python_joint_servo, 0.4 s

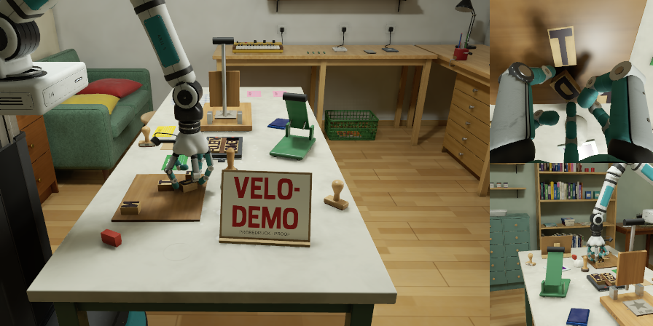R joints 4 46 114 0 21 -39, 518 -29 34, 0 0 -100, 81 58 0, 49, tips 0 -53 146, 25 -8 109, 14 18 146, -13 18 146, -25 -8 108. Torso joints 766. Base. Camera 688 -1095 558, -2 91 -40, 100 2 0
arm.servo_j([0.063, 0.801, 1.984, -0.009, 0.358, -0.675])
arm.gripper.move(0.049)
arm.move_thumb(0.000, -0.053, 0.146)
arm.move_index(0.025, -0.008, 0.109)
arm.move_middle(0.014, 0.018, 0.146)
arm.move_ring(-0.013, 0.018, 0.146)
arm.move_little(-0.025, -0.008, 0.108)
torso.move(0.766)
base.move(0.000, 0.000, 0.000)

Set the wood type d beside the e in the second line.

arm.servo_j([0.063, 0.802, 1.984, -0.009, 0.356, -0.675])
arm.gripper.move(0.034)
arm.move_thumb(0.000, -0.043, 0.146)
arm.move_index(0.026, -0.008, 0.109)
arm.move_middle(0.010, 0.013, 0.146)
arm.move_ring(-0.009, 0.013, 0.146)
